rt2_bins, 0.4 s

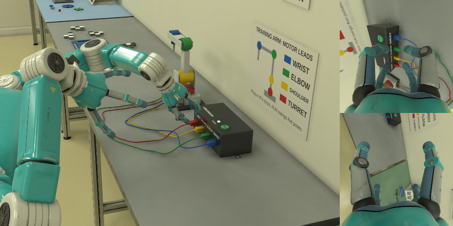R 377 -263 397, 69 44 -58, 66 -71 25, 126, tips 0 -73 123, 72 0 123, 0 72 123, -72 0 123. L 630 150 167, 58 11 -81, -44 -80 -42, 46, tips 0 30 123, 29 0 123, 0 -29 123, -30 0 123. Base. Camera 314 -1293 848, 16 89 -42, 99 -17 1

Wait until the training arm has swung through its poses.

1 128 128 128 128 128 128 0 128 128 128 128 128 128 128 128 128 128 128 128 128 128 128 128 128 128 161 128 128 128 128 128 128 128 128 128 128 128 128 128 128 128
